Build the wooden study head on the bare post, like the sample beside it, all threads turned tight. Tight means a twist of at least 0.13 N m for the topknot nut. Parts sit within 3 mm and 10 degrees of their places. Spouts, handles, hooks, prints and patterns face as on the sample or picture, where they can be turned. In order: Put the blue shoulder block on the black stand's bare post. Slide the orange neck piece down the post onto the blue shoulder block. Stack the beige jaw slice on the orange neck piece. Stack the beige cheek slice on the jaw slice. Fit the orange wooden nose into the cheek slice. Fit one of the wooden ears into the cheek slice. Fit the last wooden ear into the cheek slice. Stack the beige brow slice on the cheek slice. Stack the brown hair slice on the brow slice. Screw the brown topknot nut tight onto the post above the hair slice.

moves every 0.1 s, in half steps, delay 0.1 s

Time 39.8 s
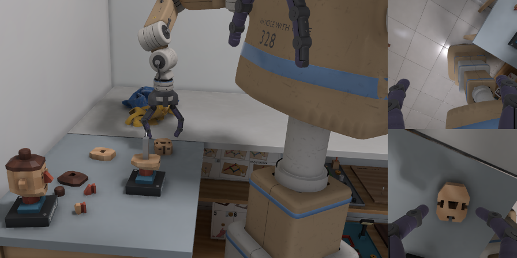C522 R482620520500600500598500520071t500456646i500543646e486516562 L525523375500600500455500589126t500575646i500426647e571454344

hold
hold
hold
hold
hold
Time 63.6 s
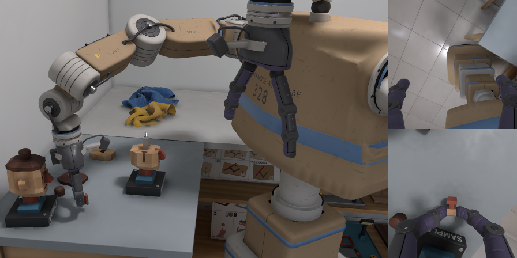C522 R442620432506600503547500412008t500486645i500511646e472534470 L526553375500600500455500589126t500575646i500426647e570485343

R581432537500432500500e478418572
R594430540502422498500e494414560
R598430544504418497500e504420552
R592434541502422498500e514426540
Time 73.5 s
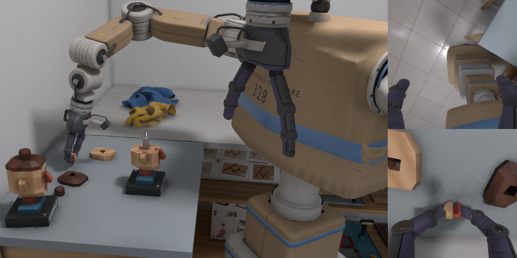C522 R419625489476597502488500401019t500482646i500518646e464532527 L525553375500600500455500589126t500575646i500426647e570484343

R502498500
R502504500
R502510500t500509497i500488496
R502512500t500503499i500496499
R502508500t500499500i500501500
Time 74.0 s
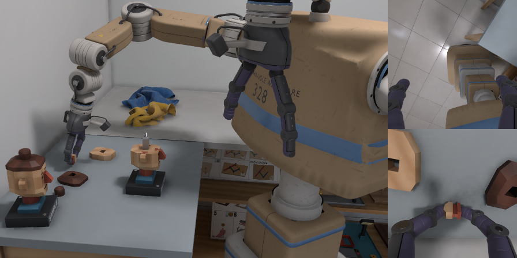C522 R419626489477597502488500401020t500482646i500518647e464534526 L525553375500600500455500589126t500575646i500426647e570485343

R502504500t500497500i500503500
Rt500495500i500505500
Rt500490500i500509500
Rt500493500
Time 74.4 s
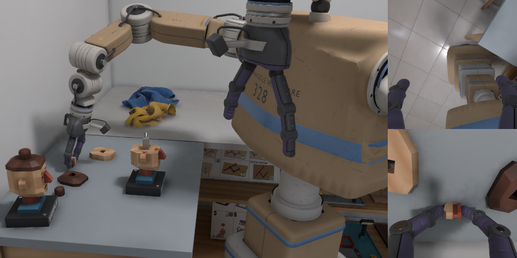C522 R419628489477597502488500401027t500478646i500522647e464534526 L525553375500600500455500589126t500575646i500426647e570485343

Ri500505500
hold
R502494500
R502482500
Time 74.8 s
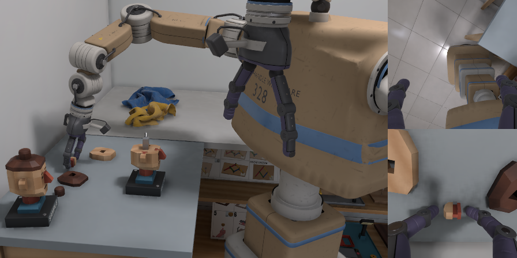C522 R419628490477597502488500401040t500472646i500528647e464534526 L525553375500600500455500589126t500575646i500426647e570485343

R502470500
R504464497
R504468499
R502478500
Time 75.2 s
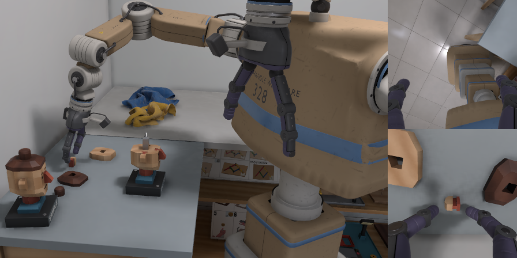C522 R419622489476597502488499401040t500472646i500528647e464531527 L525553375500600500455500589126t500575646i500426647e570484343

R504490499502498500500
hold
hold
R502494500500488500500
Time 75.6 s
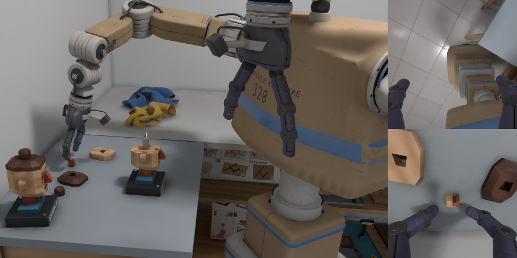C522 R419621489477597503489500401040t500472646i500528647e464531527 L525553375500600500455500589126t500575646i500426647e570485343

R502490502500472498500
R502482502499446496500e507484515
R500478502501424494500
R500478502503412493500
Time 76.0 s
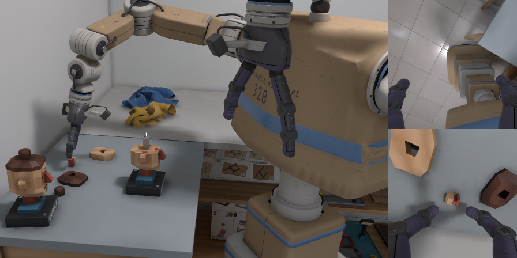C522 R419619489480598495525500403040t500472646i500528647e466528531 L525553375500600500455500589126t500575646i500426647e570485343

R501484504505406493500t500505500i500494500
R501496506505404493500e496504493
R501508506505404495500t500505500
R501516506507406496500t500503499i500494498e488518472
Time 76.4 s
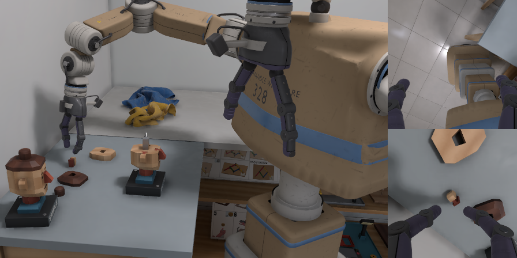C522 R419618490491599488580500441030t500476646i500523647e465528530 L525553375500600500455500589126t500575646i500426647e570485343

R501516506507412496500t500501500i500499500e486522468
R503510505506432499500e491522473
R505504503504458499500e494508479
R504502501502478502500i500501500
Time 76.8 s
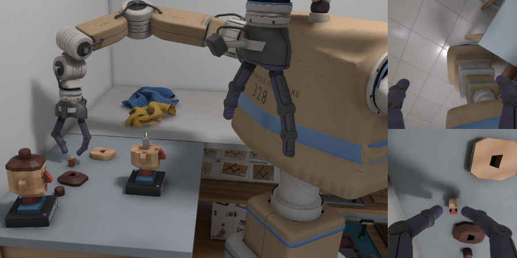C522 R419621492499599489599500485028t500477646i500522647e464531526 L525553375500600500455500589126t500575646i500426647e570485343

hold
hold
hold
R504502499
R504510499
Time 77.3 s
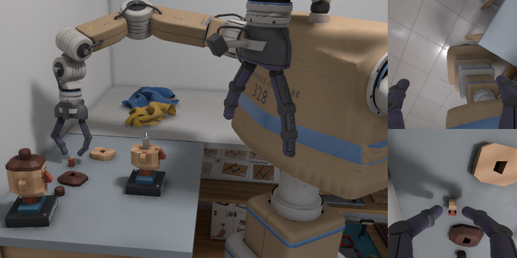C522 R419622492498599489599500489028t500477646i500522647e464531526 L525553375500600500455500589126t500575646i500426647e570485343

R504520499
R504524499t500505500i500495500
R504520499500500500500
R502510500t500505500i500495500
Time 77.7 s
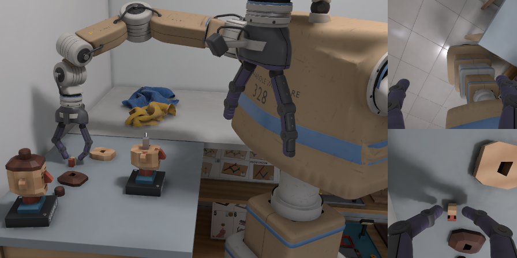C522 R419626492499599490599500489024t500480646i500520647e463534525 L525553375500600500455500589126t500575646i500426647e570485343

Rt500505500i500495500
R504498499500500500500t500505500i500495500
Rt500505500i500495500
Rt500505500i500495500
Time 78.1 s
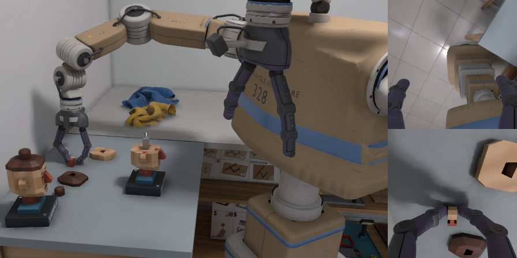C522 R419628492499599490599500489012t500486646i500515647e463535525 L525553375500600500455500589126t500575646i500426647e570485343

Rt500501500i500499500
Rt500504498i500493497
R502494500t500508496i500487494
R502484500t500511495i500483492
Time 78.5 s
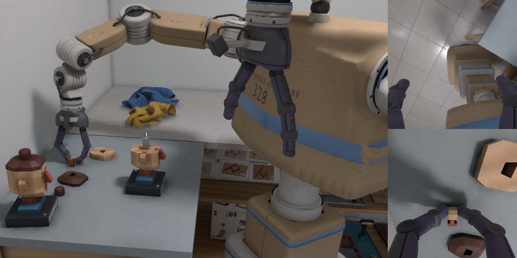C522 R419628492499599490599500489009t500487646i500513646e463535525 L525553375500600500455500589126t500575646i500426647e570485343

R508470498
R523454493
R542442487
R565436479500498500500
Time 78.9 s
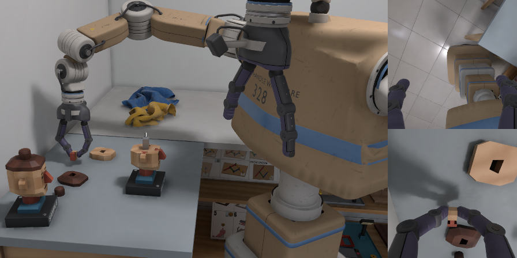C522 R423620490499599489599500489008t500488646i500512646e465530529 L525553375500600500455500589126t500575646i500426647e570485343

R586434471
R596434469502496498500
R596434469e515460513
R597432464500496498500e515452505
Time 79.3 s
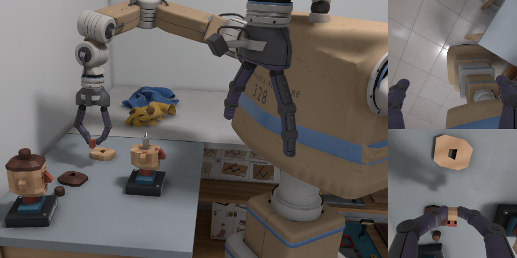C522 R441606484498599490600501491008t500488646i500512646e469523536 L525553375500600500455500589126t500575646i500426647e570485343

R601434464e516448499
R605446465501498496500e515448491
R605462465501498496500e509460482
R600486468e501474475
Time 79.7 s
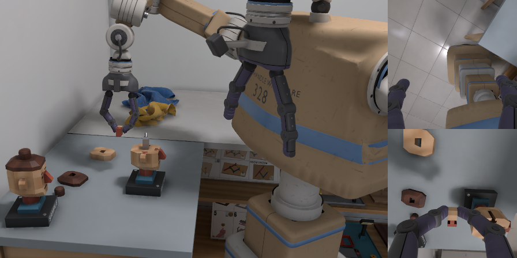C522 R461596477498599490600501493008t500488646i500512646e472513535 L525553375500600500455500589126t500575646i500426647e570485343

R586508473e492492471
R565516477
R540514486
R519506494500498498500
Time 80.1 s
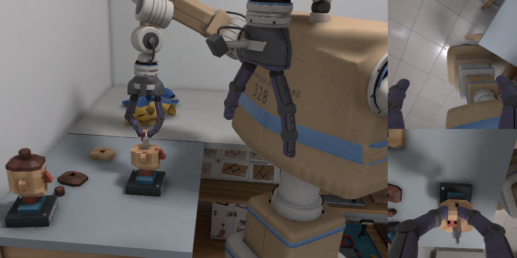C522 R475598472499599490600500493008t500488646i500512646e470512530 L525553375500600500455500589126t500575646i500426647e570485343

hold
R504498499
hold
hold
R502504502
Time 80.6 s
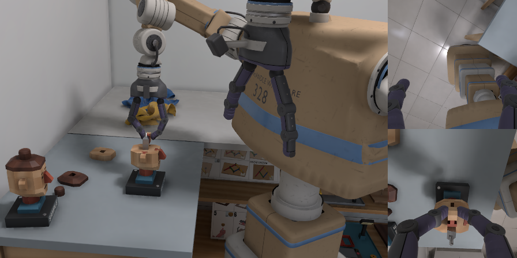C522 R475598472500599490600500494008t500488646i500512646e470512530 L525553375500600500455500589126t500575646i500426647e570485343

R502508502
R502510500
R504510497
hold
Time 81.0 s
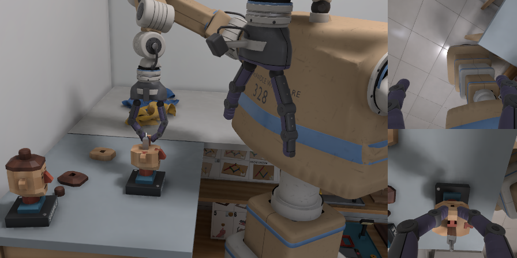C522 R475601472500600490600499494008t500488646i500512646e469513529 L525553375500600500455500589126t500575646i500426647e570485343

hold
hold
R502504500
R502510500
R502514500
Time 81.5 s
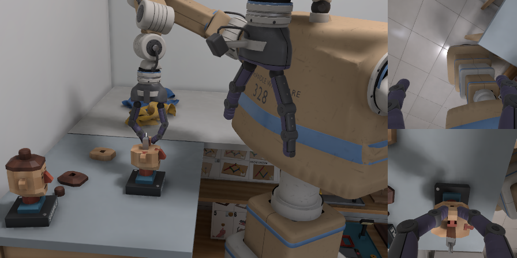C522 R476602472500600490600500494008t500488646i500512646e469514529 L526553375500600500455500589126t500575646i500426647e570485343

R502516502t500508497i500488496
R502514502500502500500t500503499i500496499
R502510502t500499500i500501500
Rt500497500i500503500
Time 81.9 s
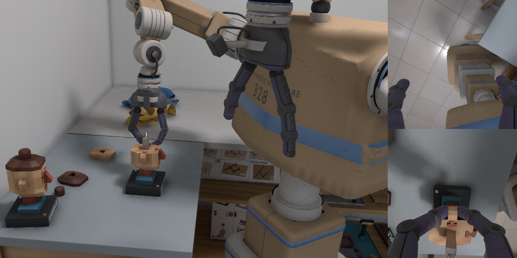C522 R475606472500600490600499493009t500488646i500513647e468516528 L525553375500600500455500589126t500575646i500426647e570485343

Rt500495500i500505500
Ri500504500
Rt500497500
Rt500498500
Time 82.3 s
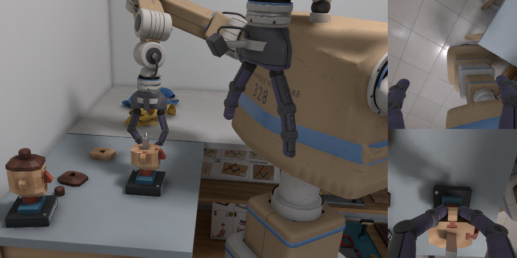C522 R475606472500600490600499493019t500482646i500518647e468517528 L525553375500600500455500589126t500575646i500426647e570485343

R504488507t500498500i500501500
R504478518500498500500
R503474526500490500500
R498478529500482500500t500494500i500506500
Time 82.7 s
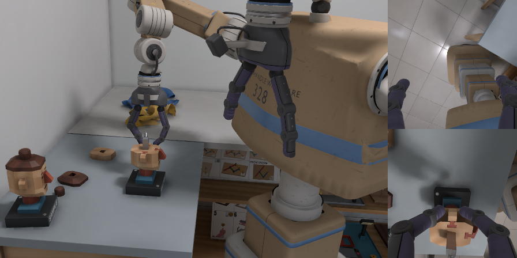C522 R476603476500599490600499496021t500481646i500518647e470516533 L525553375500600500455500589126t500575646i500426647e570485343

R478492533502468500500t500482500i500518500
R456508537504454501500t500476500i500524500e507512525
R436524547506436501500e502520522
R422530556507422503500e501518516
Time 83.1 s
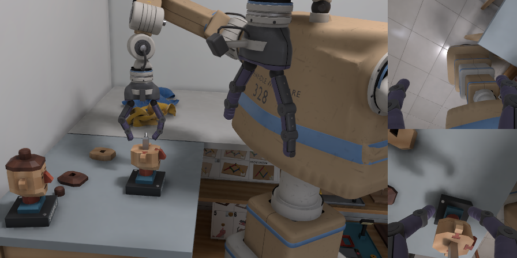C522 R467605484503600493596499528063t500459646i500538647e472518539 L525553375500600500455500589126t500575646i500426647e570485343

R415534564505412505500
R409536567504408507500
R413536566504412509500
R420534561504418509500i500501500
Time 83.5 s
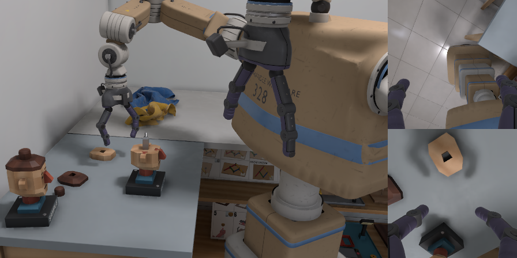C522 R449613498504600497561500579070t500456646i500543647e472523542 L525553375500600500455500589126t500575646i500426647e570485343

R434536548504432507500
R456538533503452505500e491524494
R475536517501472506500e491532496
R491528506e494530499
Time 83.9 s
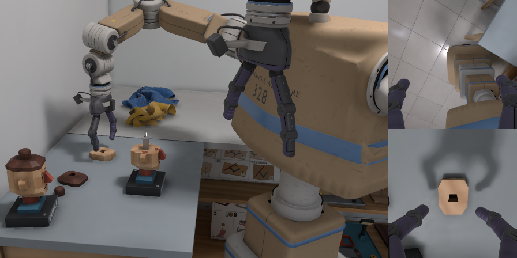C522 R438621505501600500528500596071t500456646i500543647e470528541 L525553375500600500455500589126t500575646i500426647e570485343

R500516500e495518497
hold
hold
hold
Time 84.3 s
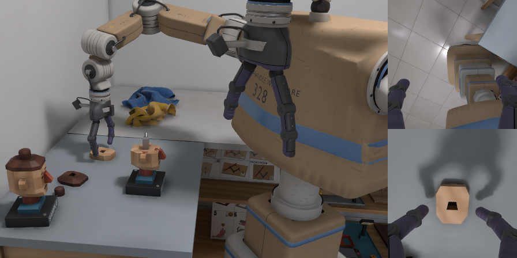C522 R437624506500600500528500596071t500456646i500543647e470530541 L525553375500600500455500589126t500575646i500426647e570485343

R502508500
R502520500t500506500i500494500
R502522500t500512500i500488500
R502516500t500512500i500488500
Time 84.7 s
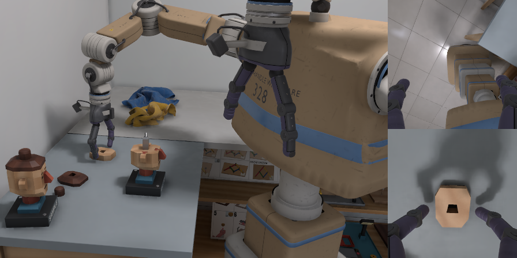C522 R437627506500600500528500596062t500461646i500539647e469531541 L525553375500600500455500589126t500575646i500426647e570485343

R502506498500498502500t500512500i500488500
Rt500502500i500497500
Rt500507498i500487497
Rt500513497i500477494
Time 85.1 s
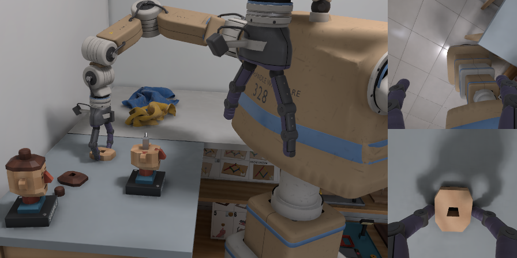C522 R437628505500600500527500596051t500466646i500534647e469532540 L525553375500600500455500589126t500575646i500426647e570485343

Rt500516496i500474493
R504488499500504500500t500518496i500474493
R504476499500510500500
R507462495500530500500
R514450487500552500500
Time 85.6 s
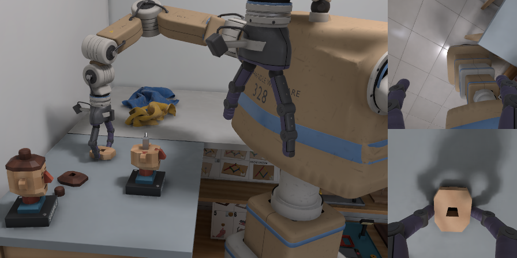C522 R437626505500600500533500595049t500467646i500533646e470531541 L525553375500600500455500589126t500575646i500426647e570485343

R525442473500572500500
R537440460500584498500
R542438455500592498500e498464482
R544436453500594498500e499452474
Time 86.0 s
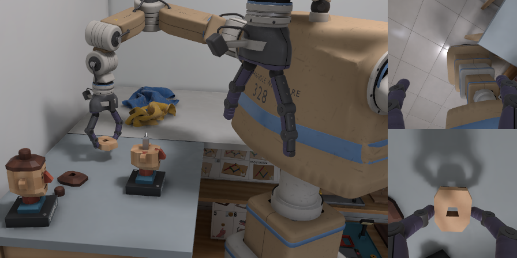C522 R443614499500600499576501565049t500467646i500533646e471526541 L525553375500600500455500589126t500575646i500426647e570485343

R544436455500594498500e501450473
R544438455500594498500e502450471
R544438453500596500500e506444466
R544438453500596500500e509440464
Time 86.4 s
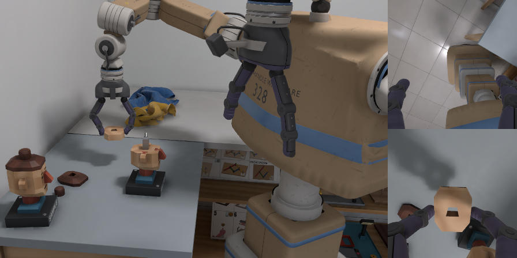C522 R451601490499600499600501502049t500467646i500533646e472515536 L525553375500600500455500589126t500575646i500426647e570485343

R544438453500594498500e509446465
R544436453500596498500e513446463
R544440453500594498500e513454463
R545446450498596498500e517452462
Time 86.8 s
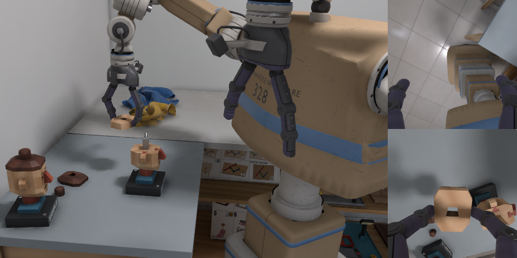C522 R460589480499600500579501439049t500467646i500533646e475503529 L525553375500600500455500589126t500575646i500426647e570485343

R547462448498596498500e512460457
R549482447500592498500e503476453
R547504450500580498500
R542516455500570500500
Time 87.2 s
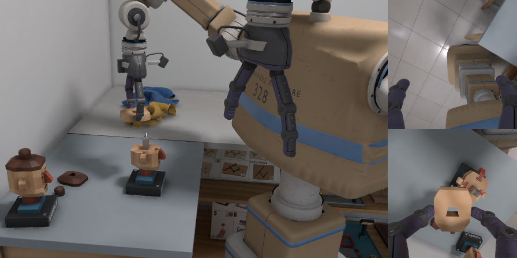C522 R469583469499600501524501403049t500467646i500533646e476498520 L526553375500600500455500589126t500575646i500426647e570485343

R532516467498550500500
R520512480498532498500
R511506492498516498500
hold
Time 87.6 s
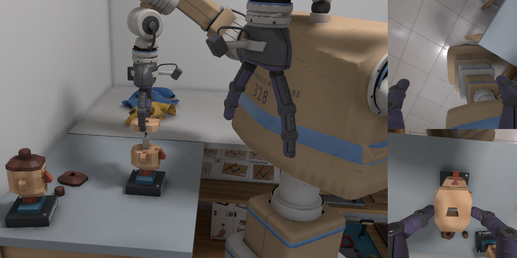C522 R475587463499600501492500400049t500467646i500533646e474499514 L526553375500600500455500589126t500575646i500426647e570485343

hold
hold
hold
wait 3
R502510500
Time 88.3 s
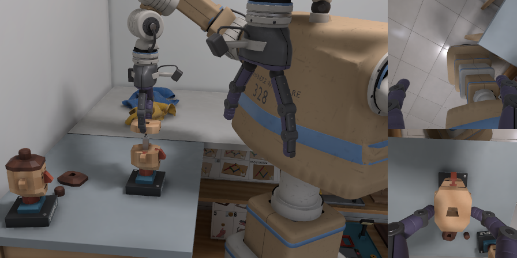C522 R475587463500600500492500400049t500467646i500533646e474499515 L525553375500600500455500589126t500575646i500426647e570485343

R502520500502500502500
R500528500
R500532500
R502538502
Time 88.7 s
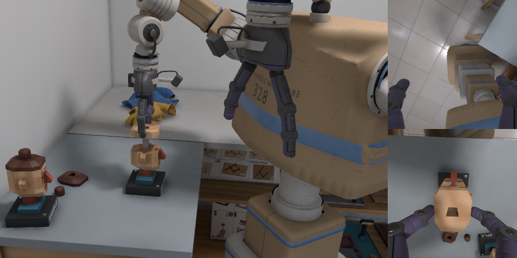C522 R474592463499600501492501400049t500467646i500533646e472502512 L525553375500600500455500589126t500575646i500426647e570485343

R502540502t500513497i500480496e487520488
R502532502t500505499i500493499
R502520502t500499500i500501500
R502508502t500497500i500503500
